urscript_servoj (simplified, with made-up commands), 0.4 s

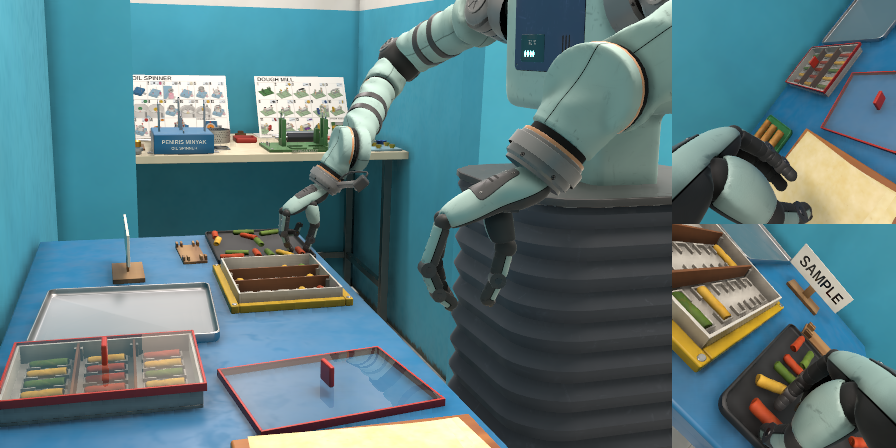R joints 23 74 -64 117 24 -52 95, 368 -321 818, 0 0 -100, 100 1 0, 8, tips 12 25 104, 13 54 105, 5 37 62. L joints 14 103 -41 117 71 -27 42, 387 429 964, 0 0 -100, -98 17 0, 22, tips 13 -22 105, 17 -56 106, 3 -57 105. Torso joints 325. Base. Camera 673 1021 1166, -26 -94 -22, -96 26 2
right: servoj([0.3928, 1.2917, -1.1090, 2.0351, 0.4137, -0.9145, 1.6521])
right: rq_move(231)
right: set_thumb([0.012, 0.025, 0.104])
right: set_index([0.013, 0.054, 0.105])
right: set_middle([0.005, 0.037, 0.062])
left: servoj([0.2462, 1.7918, -0.7219, 2.0366, 1.2404, -0.4648, 0.7254])
left: rq_move(187)
left: set_thumb([0.013, -0.022, 0.105])
left: set_index([0.017, -0.056, 0.106])
left: set_middle([0.003, -0.057, 0.105])
set_torso([0.325])
set_base([0.000, 0.000, 0.0000])

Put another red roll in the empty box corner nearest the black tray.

right: servoj([0.3969, 1.2896, -1.1091, 2.0327, 0.4182, -0.9154, 1.6498])
right: rq_move(230)
right: set_thumb([0.013, 0.025, 0.104])
left: rq_move(185)
